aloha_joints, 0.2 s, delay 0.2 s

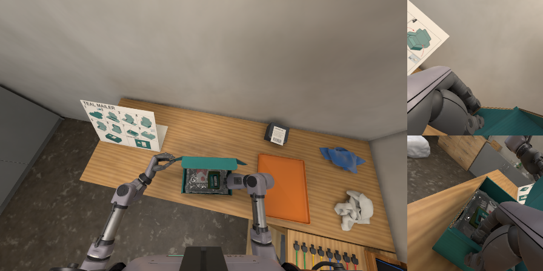R joints -23 -1 118 39 -94 -87, 232 -152 859, 0 5 -100, 1 100 5, 4, tips 15 35 124, 21 54 125, 5 54 125, -11 54 121, -30 55 109. L joints -31 25 119 109 -27 -10, 350 154 1014, 25 -95 -17, -97 -24 -8, 0, tips 14 -39 124, 21 -52 126, 5 -53 125, -11 -53 123, -28 -49 109. Torso joints 598. Base. Head 0 69. Camera 216 0 1686, 36 0 -93, 0 -100 0
[-0.547, 0.432, 2.077, 1.911, -0.464, -0.178, 0.00, 0.014, -0.039, 0.124, 0.021, -0.052, 0.126, 0.005, -0.053, 0.125, -0.011, -0.053, 0.123, -0.028, -0.049, 0.109, -0.407, -0.022, 2.063, 0.675, -1.634, -1.513, 0.04, 0.015, 0.035, 0.124, 0.021, 0.054, 0.125, 0.005, 0.054, 0.125, -0.011, 0.054, 0.121, -0.030, 0.055, 0.109, 0.598, 0.000, 0.000, 0.000, 0.000, 1.200]

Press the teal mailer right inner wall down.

[-0.610, 0.352, 2.140, 1.770, -0.418, -0.117, 0.00, 0.017, -0.057, 0.117, 0.020, -0.042, 0.122, 0.005, -0.050, 0.123, -0.010, -0.044, 0.118, -0.029, -0.049, 0.109, -0.408, -0.024, 2.055, 0.676, -1.627, -1.517, 0.00, 0.019, 0.061, 0.113, 0.020, 0.041, 0.119, 0.005, 0.045, 0.120, -0.011, 0.050, 0.120, -0.032, 0.055, 0.109, 0.598, 0.000, 0.000, 0.000, -0.001, 1.200]
